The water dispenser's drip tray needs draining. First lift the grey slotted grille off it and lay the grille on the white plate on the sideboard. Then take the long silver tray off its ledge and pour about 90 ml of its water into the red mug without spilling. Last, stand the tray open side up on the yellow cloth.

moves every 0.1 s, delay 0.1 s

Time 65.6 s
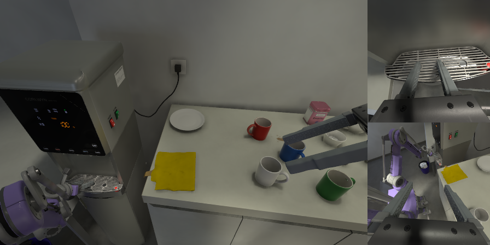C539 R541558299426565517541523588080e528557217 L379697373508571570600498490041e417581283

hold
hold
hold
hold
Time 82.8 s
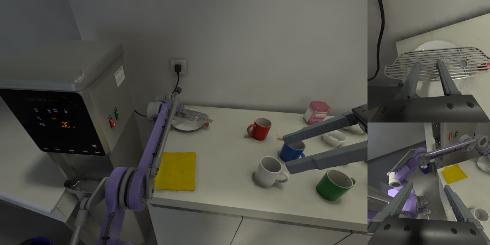C539 R541558299426565517541523588080e528557217 L496649452530571564592498460041e463602308

hold
hold
hold
hold
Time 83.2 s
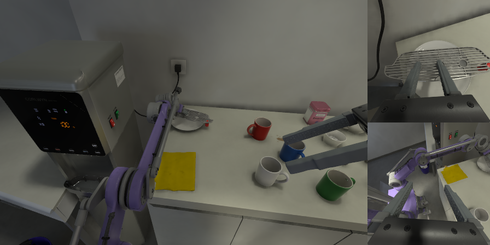C539 R541558299426565517541523588080e528557217 L496649452530571564592498460041e463602308

hold
L500503501
L500507502
L500510502
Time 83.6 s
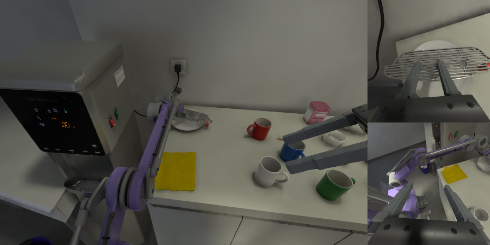C539 R541558299426565517541523588080e528557217 L496650452530571564592498460041e463603309

L499511501
L499510501
L500508501
L500507500
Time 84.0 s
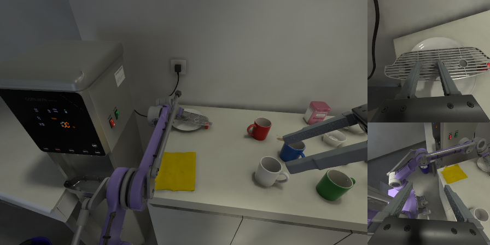C539 R541558299426565517541523588080e528557217 L496655453530571564592498460041e463604309

L500506500500500500508
hold
hold
hold
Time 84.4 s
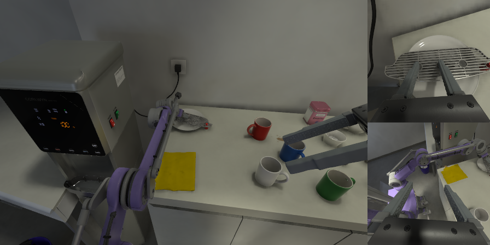C539 R541558299426565517541523588080e528557217 L496656453530571564592498460049e463604310

hold
hold
hold
hold
